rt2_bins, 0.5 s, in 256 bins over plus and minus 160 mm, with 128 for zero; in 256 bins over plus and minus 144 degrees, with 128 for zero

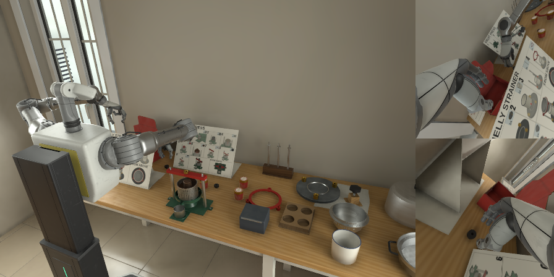R 698 36 87, -1 0 -100, 4 100 0, 44, tips 14 20 134, 26 81 135, 7 81 135, -11 43 72. L 606 311 342, 0 0 -100, -78 63 0, 42, tips 14 -22 134, 25 -80 135, 7 -80 135, -11 -43 71. Base. Camera -677 -995 995, 80 42 -43, 43 -90 -6

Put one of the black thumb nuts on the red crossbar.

0 127 131 122 128 128 126 145 128 128 128 128 128 128 128 128 128 128 128 128 128 128 128 128 128 128 152 128 128 128 128 128 128 128 128 128 128 128 128 128 128 128
